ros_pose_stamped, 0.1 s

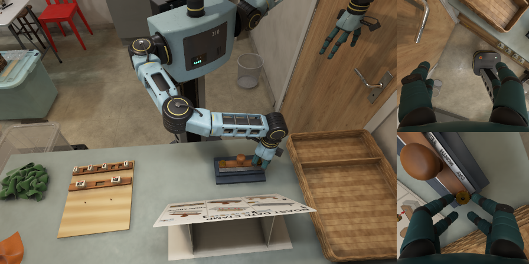R 523 -19 78, 0 -1 -100, -36 93 -1, 30, tips 19 -23 131, 19 23 131, -19 16 128, -19 -17 129. L 402 412 347, 0 0 -100, 0 -100 0, 112, tips 19 66 131, 19 -66 131, -19 -66 131, -19 66 131. Base. Camera 775 -439 863, -53 30 -80, 55 84 -5
right_pose: {position: {x: 0.5225, y: -0.0191, z: 0.0782}, orientation: {x: -0.181, y: 0.983, z: -0.005, w: 0.001}}
right_gripper: {position: 0.0296}
right_thumb: {thumb_x: 0.0186, thumb_y: -0.0227, thumb_z: 0.1307}
right_index: {index_x: 0.0186, index_y: 0.0230, index_z: 0.1311}
right_middle: {middle_x: -0.0186, middle_y: 0.0160, middle_z: 0.1285}
right_ring: {ring_x: -0.0186, ring_y: -0.0168, ring_z: 0.1289}
left_pose: {position: {x: 0.4024, y: 0.4120, z: 0.3472}, orientation: {x: 1.000, y: 0.000, z: -0.001, w: 0.001}}
left_gripper: {position: 0.1117}
left_thumb: {thumb_x: 0.0186, thumb_y: 0.0661, thumb_z: 0.1311}
left_index: {index_x: 0.0186, index_y: -0.0661, index_z: 0.1310}
left_middle: {middle_x: -0.0186, middle_y: -0.0661, middle_z: 0.1310}
left_ring: {ring_x: -0.0186, ring_y: 0.0661, ring_z: 0.1310}
base: {forward: 0.0000, left: 0.0000, turn_left: 0.000}

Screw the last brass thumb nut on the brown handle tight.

right_pose: {position: {x: 0.5150, y: -0.0104, z: 0.0786}, orientation: {x: -0.486, y: 0.874, z: -0.001, w: 0.000}}
right_gripper: {position: 0.0294}
right_thumb: {thumb_x: 0.0186, thumb_y: -0.0224, thumb_z: 0.1308}
right_index: {index_x: 0.0186, index_y: 0.0232, index_z: 0.1304}
right_middle: {middle_x: -0.0186, middle_y: 0.0211, middle_z: 0.1303}
right_ring: {ring_x: -0.0186, ring_y: -0.0217, ring_z: 0.1307}
left_pose: {position: {x: 0.4023, y: 0.4118, z: 0.3473}, orientation: {x: 1.000, y: 0.000, z: -0.001, w: 0.000}}
